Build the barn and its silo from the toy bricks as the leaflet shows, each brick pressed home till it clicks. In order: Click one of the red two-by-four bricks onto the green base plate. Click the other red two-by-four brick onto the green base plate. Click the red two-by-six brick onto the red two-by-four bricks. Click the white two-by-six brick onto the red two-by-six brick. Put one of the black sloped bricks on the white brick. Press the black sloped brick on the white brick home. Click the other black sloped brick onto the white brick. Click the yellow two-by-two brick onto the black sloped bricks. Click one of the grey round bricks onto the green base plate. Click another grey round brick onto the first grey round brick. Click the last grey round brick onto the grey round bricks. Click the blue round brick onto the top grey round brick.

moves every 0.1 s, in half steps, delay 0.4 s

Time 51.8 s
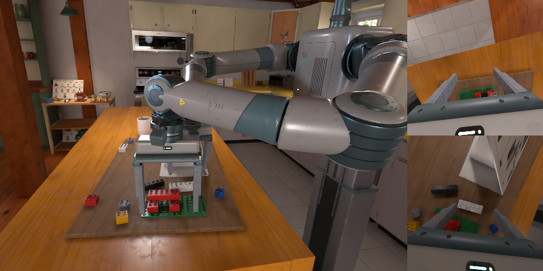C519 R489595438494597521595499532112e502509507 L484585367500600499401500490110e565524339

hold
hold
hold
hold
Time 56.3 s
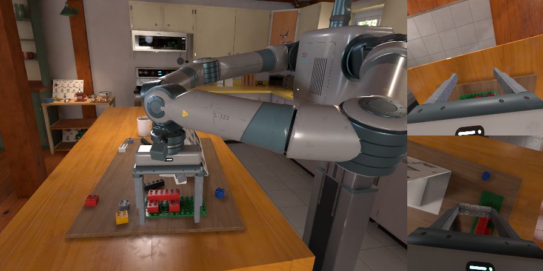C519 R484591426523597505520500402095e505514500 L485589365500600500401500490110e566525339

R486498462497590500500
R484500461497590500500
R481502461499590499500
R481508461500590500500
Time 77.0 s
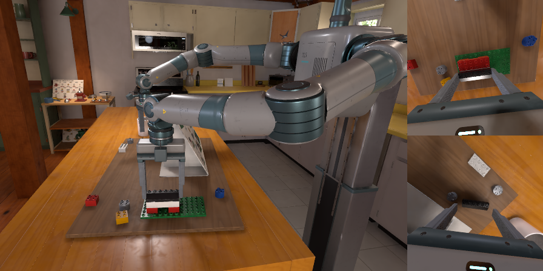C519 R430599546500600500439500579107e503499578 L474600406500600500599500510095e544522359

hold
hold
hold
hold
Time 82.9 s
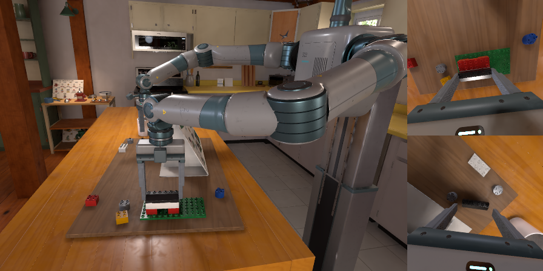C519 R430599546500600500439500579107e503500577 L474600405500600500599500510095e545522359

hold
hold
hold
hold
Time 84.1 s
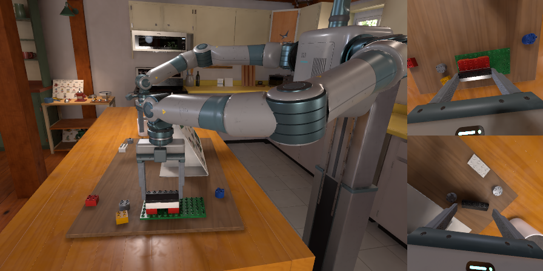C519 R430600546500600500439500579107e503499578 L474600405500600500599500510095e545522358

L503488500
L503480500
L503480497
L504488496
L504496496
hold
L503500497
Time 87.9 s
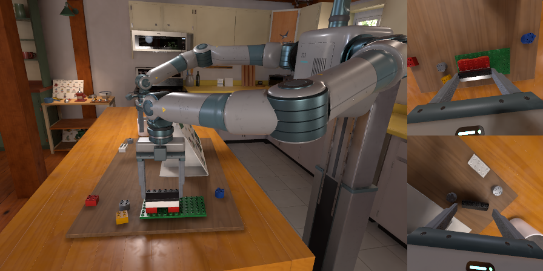C519 R430600546500600500439500579107e503499578 L474598404500600500599500510095e545521357

L503502500
L503504500
L503506500
L503516500
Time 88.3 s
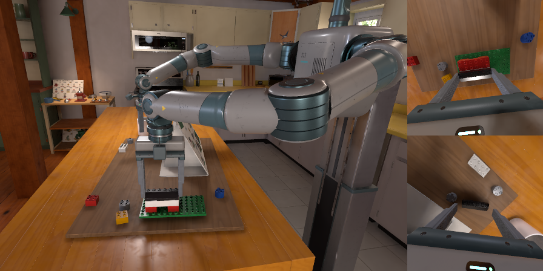C519 R430600546500600500439500579107e503499578 L474597403500600500599500510095e546520357

L503526500
L504530498
L504526498
L504528498
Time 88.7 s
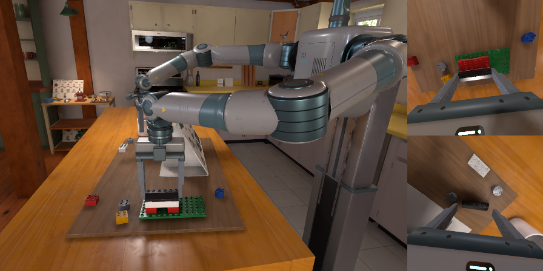C519 R430600546500600500439500579107e503499578 L474598403500600500599500510095e546521357

L504526498
L504510498
L504496498
L504492498
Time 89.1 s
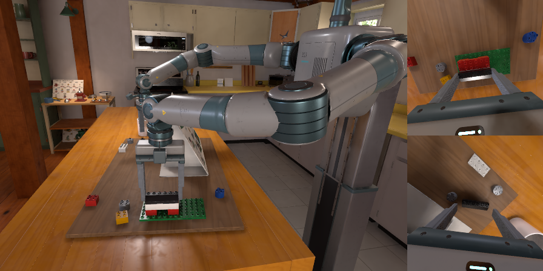C519 R430600546500600500439500579107e503499578 L474600403500600500599500510095e545522358

hold
hold
hold
hold
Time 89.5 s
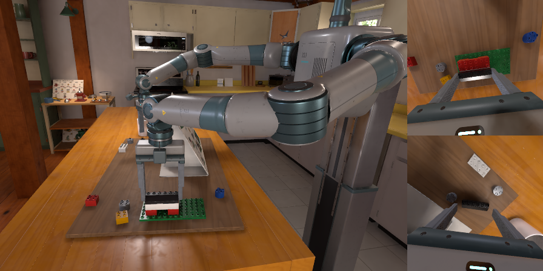C519 R430600546500600500439500579107e503500577 L474600403500600500599500510095e545522358

hold
hold
hold
hold
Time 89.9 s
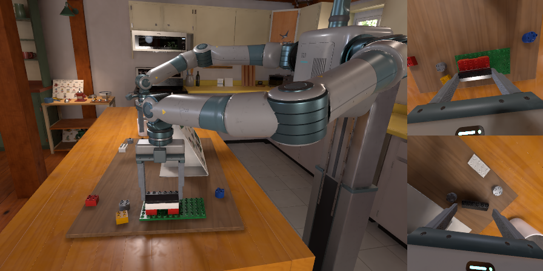C519 R430600546500600500439500579107e503499578 L474599403500600500599500510095e546522357

hold
hold
hold
hold
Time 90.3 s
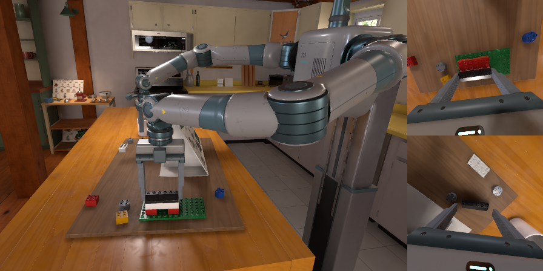C519 R430600546500600500439500579107e503499578 L474599403500600500599500510095e546522357

L503498500500502500515
hold
L503496500
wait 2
L503496500
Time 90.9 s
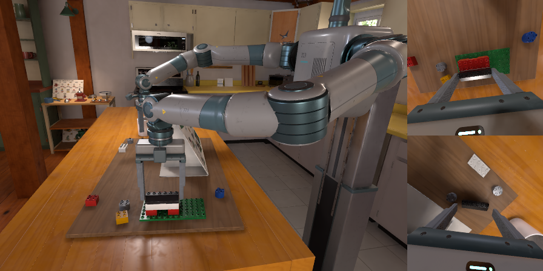C519 R430600546500600500439500579107e503499578 L474599403500600500600500510109e546522357

L503490500
L503482500
L503474500
L503468500
L503470500
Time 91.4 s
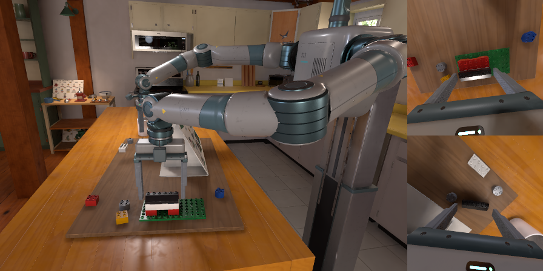C519 R430600546500600500439500579107e503499578 L474599403500600500600500509110e546522357

L503480500
L501490501
hold
L501498501500500500460
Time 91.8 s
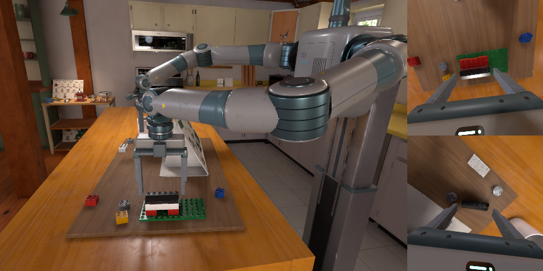C519 R430600546500600500439500579107e503499578 L474595404500600500600500509110e546520357

L503498500500500500460
L503498500500500500460
L504498498500500500460
L504498498500500500460
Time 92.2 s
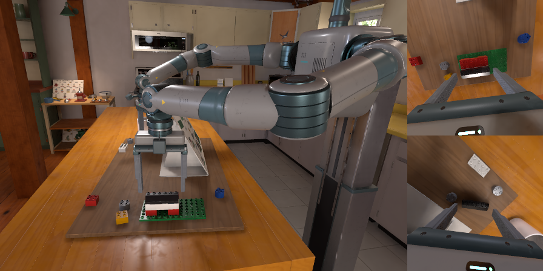C519 R430600546500600500439500579107e503499578 L474593404500600500600500509107e545519357

L503498500500500500470
hold
hold
hold
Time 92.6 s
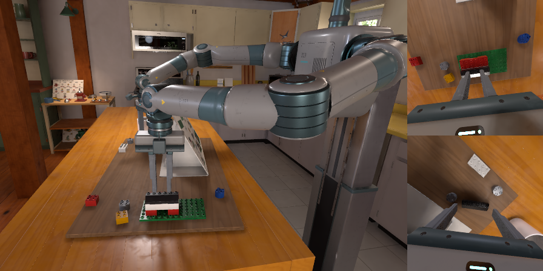C519 R430600546500600500439500579107e503499578 L474593404500600500600500509015e545519357

L503502500
L504506498
L504510498
L501510499
L501514499
L503518500
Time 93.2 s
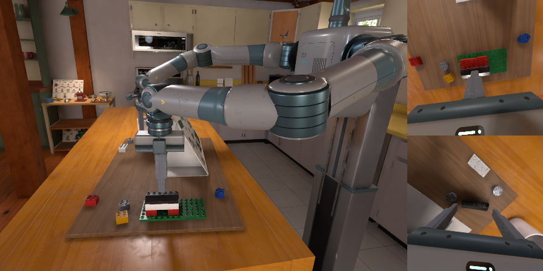C519 R430600546500600500439500579107e503499578 L474593404500600500600500509000e545519357

L503524500
L503532500e496512510
L504542498
L504548498
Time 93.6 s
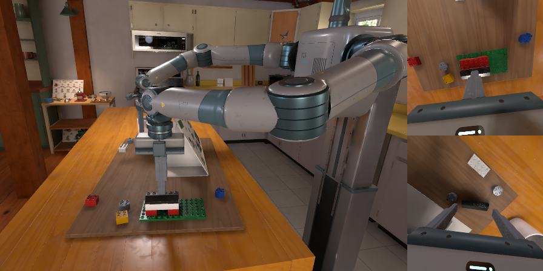C519 R430600546500600500439500579107e503499578 L474595404500600500600500509000e545520357

L504550498
L504548498
L504534498
L504518498
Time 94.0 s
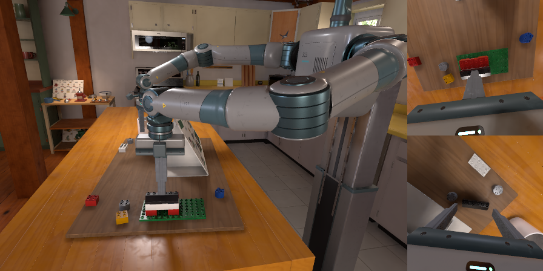C519 R430599546500600500439500579107e503499577 L474596404499600500600501509000e545520358

L504504498
L504494498
L504492498
hold
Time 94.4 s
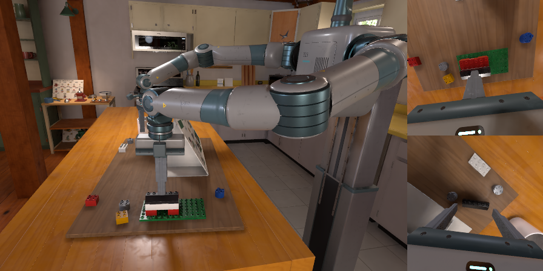C519 R430600546500600500439500579107e503500577 L474596404499600500600501509000e545520358

L506492500
hold
hold
hold
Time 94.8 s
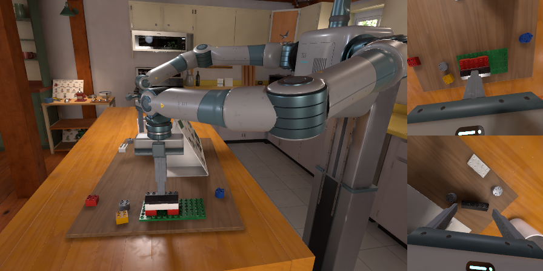C519 R429600546500600500439500579107e503500577 L473596404500600500600500509000e545520357

L504500484
L505500472
L505502472
L505506483
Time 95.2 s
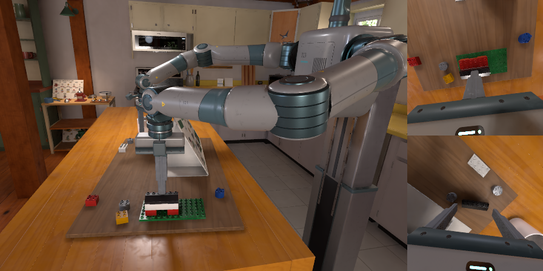C519 R430600546500600500439500579107e503499578 L474595404500600500600500509000e545519357

L505510494
L504512498
L503516500
L503518500
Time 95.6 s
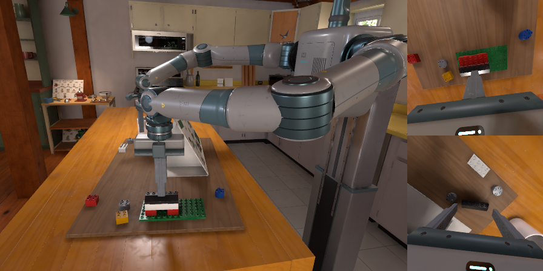C519 R430600546500600500439500579107e503499578 L474595400500600500600500509000e547519355

L503526500
L503536500
L503544500
L503550500
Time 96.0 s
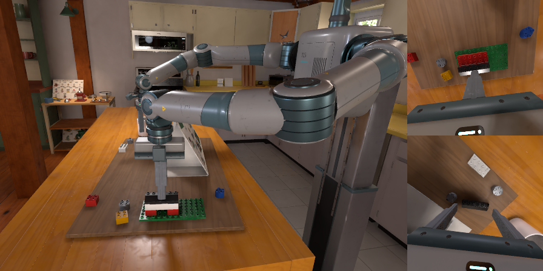C519 R430600546500600500439500579107e503499578 L474597400500600500600500509000e547520355

L503550500
L504546501
L504532504
L504516504
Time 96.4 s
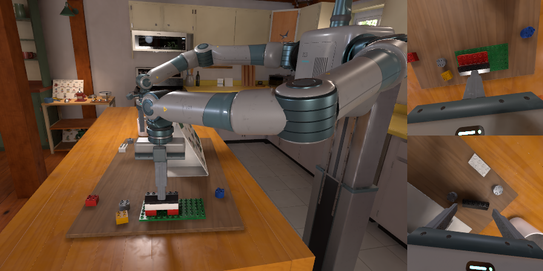C519 R430599546500600500439500579107e503500577 L474597400499600500600501509000e547521355

L504498504
L504482504e493482502
L504480504e493482502
Le496488502
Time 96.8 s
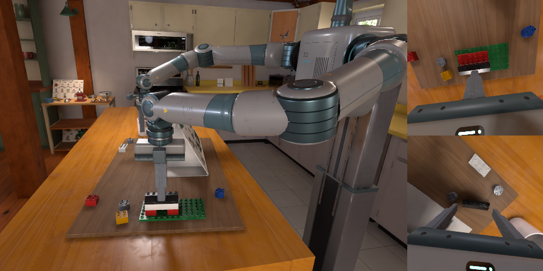C519 R430600546500600500439500579107e503500577 L474597399499600501600501509000e547521356

L507486501
hold
hold
L501500499
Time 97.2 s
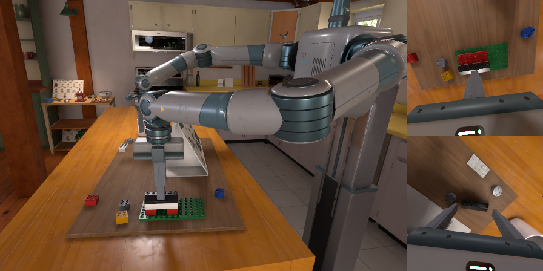C519 R429600546500600500439500579107e503500578 L473596400500600500600500509000e546519355

hold
hold
L503500500
hold
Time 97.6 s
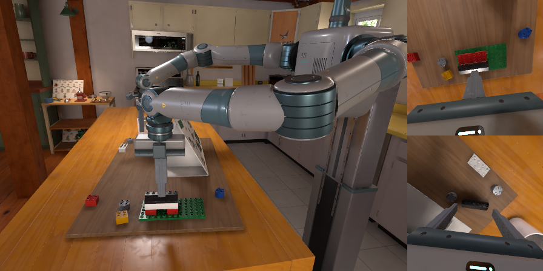C519 R430600546500600500439500579107e503499578 L474595400500600500600500509000e547519355

hold
hold
R507514501500498500507 L503498500500500500512
R510530504 L503496500
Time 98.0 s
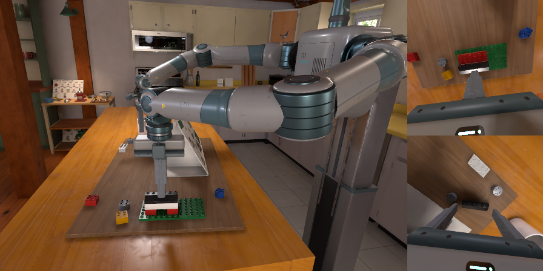C519 R430600546500600500439500579107e503499578 L474595400500600500600500509000e547519355

R512544505 L503494500
R509548505 L503488500
R506542503 L503472500
R504532501 L504454496
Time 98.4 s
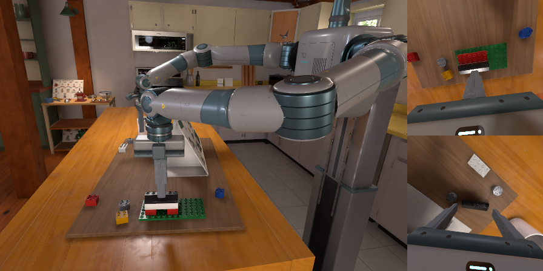C519 R430600546500600500439500579109e503500578 L474595400500600500600500509011e547519355

R503516500 L506436481
R504508498500500500460 L511430459
R504500498500500500460 L520442423
R504498498500500500460 L527462394
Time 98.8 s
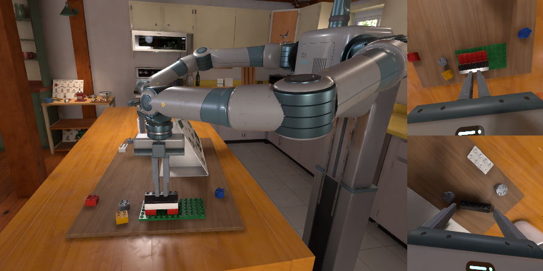C519 R431608547500600500438500579114e503504577 L474594400500600500600500509012e547518355

R504498498501500501490 L530486376e554488444
R503494497501500501490 L530502376e552494450
R504474493500498500490 L527518391e545500460
R505452480500496500500 L522528411
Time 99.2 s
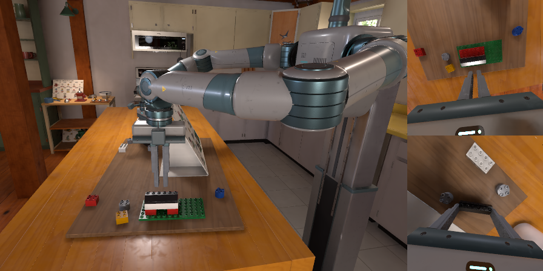C519 R431611547500600500438500579095e503506577 L475583394500600500600500509012e549513350

R511436447500490500500 L515536440
R516436409500484500500 L510536463
R521444377500478500500e478456433 L508526483e500516503
R523458360500476500500e474458413 L505514491e496508504
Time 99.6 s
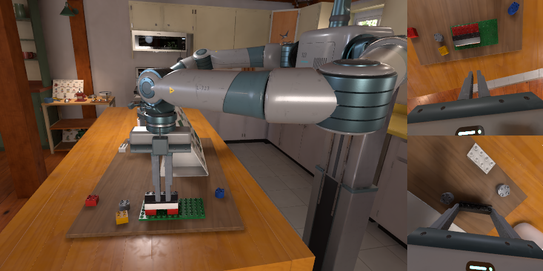C519 R431610546500600500438500579095e503505577 L480583374500600500600500509012e559511341

R524468353500472500500e473466402
R525476349499470499500e478486400
R524478350499470499500
R525480349499468499500
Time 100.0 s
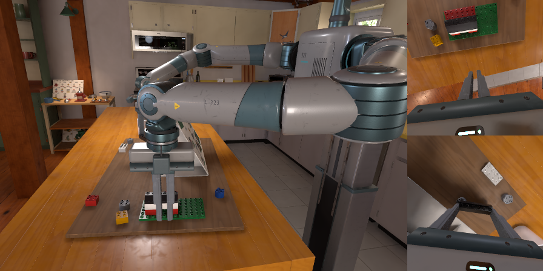C519 R433600534500600500432500573095e501498573 L482588366500600500600500509012e563514338

R524480350500468500500
R524482350499466501500
R527482350499466501500
R528482352499466501500
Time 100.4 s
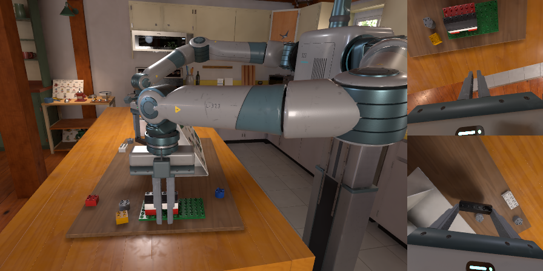C519 R436595509500600500421500561095e498493558 L482589365500600500600500509012e563514338

R532480353499466501500
R537480354499466501500
R545480357499466501500
R554480359500466500500
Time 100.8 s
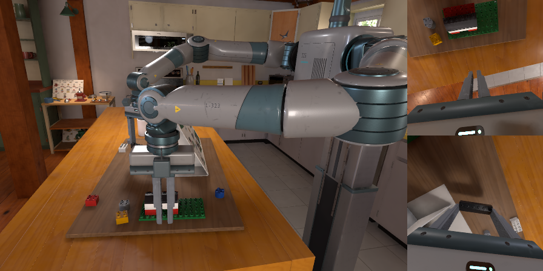C519 R440593483500600500411500545095e496493540 L482589365500600500600500509012e563514338

R563480364500468500500
R571480367500468500500
R580482372499470501500
R584486376499472501500
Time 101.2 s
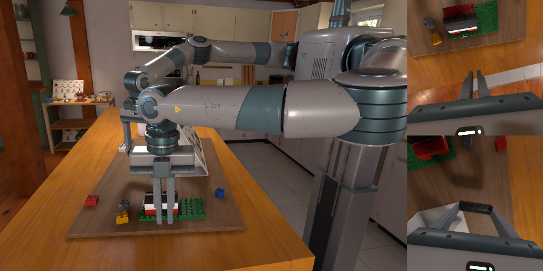C519 R446590458500600500403500526095e498494521 L482589365500600500600500509012e563514338

R586496383499476501500
R581508392500478500500
R565532418500482500500
R543550444500486500500
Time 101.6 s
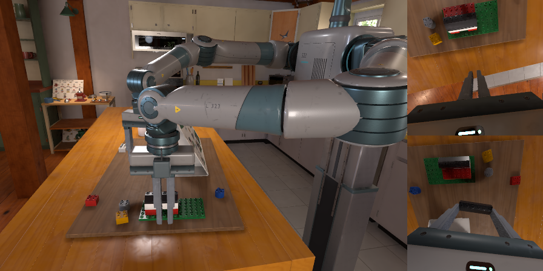C519 R457587435500600500400500507095e502495504 L482589365500600500600500509012e563514338

R524554474
R511548491
R504530501
hold
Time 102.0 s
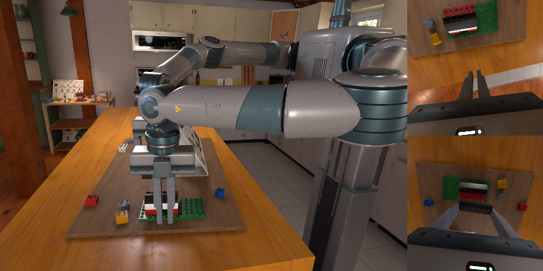C519 R470588416500600501400500494095e508497489 L482589365500600500600500509012e563514338

R503504503499500501500
hold
hold
hold
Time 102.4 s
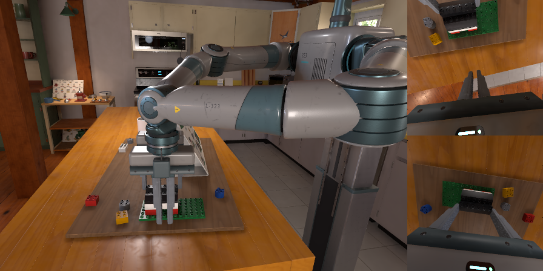C519 R473597412500600500400500490095e511504485 L482589365500600500600500509012e563514338

hold
hold
hold
hold
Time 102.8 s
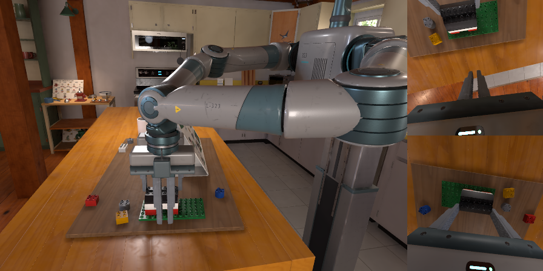C519 R473598412500600500400500490095e511504485 L482589365500600500600500509012e563514338

hold
R504496504 L503494506
L502494507
hold
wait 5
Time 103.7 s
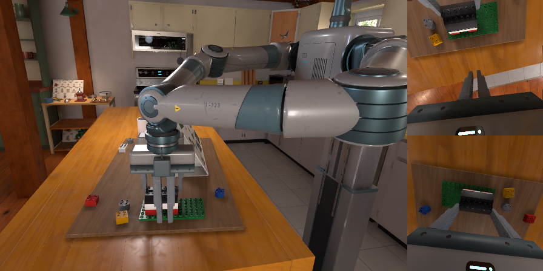C519 R473597412500600500400500491095e511504485 L482589366500600500600500509012e563514338

hold
R502500504
hold
R502502504
hold
R503500503
R503500503
R503504503
R504508504
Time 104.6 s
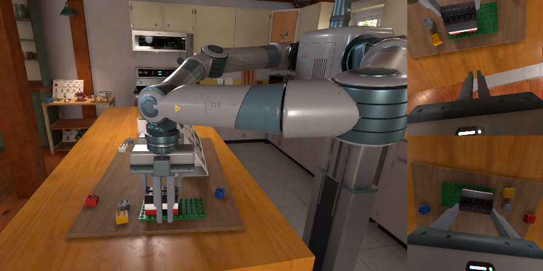C519 R472598412500600500400500490095e511504485 L482589366500600500600500509012e563514338

R504518504
R504528504
R504536504
R504542504
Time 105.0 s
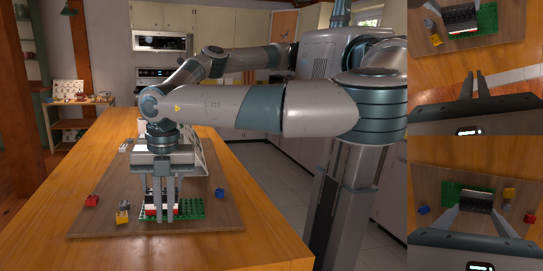C519 R472599412500600500400500490095e511505485 L482589366500600500600500509012e563514338

R504540504
R503534506
R504516504
R504500504
